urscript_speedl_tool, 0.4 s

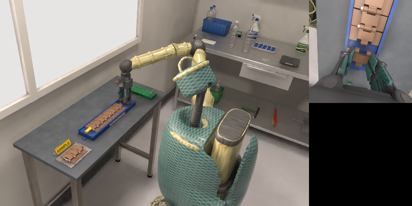R -108 1029 1599, -1 100 0, -84 0 55, 42. Base. Camera 1100, 5 55 83, 100 -9 0

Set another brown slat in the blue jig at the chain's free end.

speedl(in_tool([0.005, -0.007, 0.006, 0.00, 0.00, -0.16]), a=5)
rq_move(184)
set_base([0.000, 0.000, 0.000])
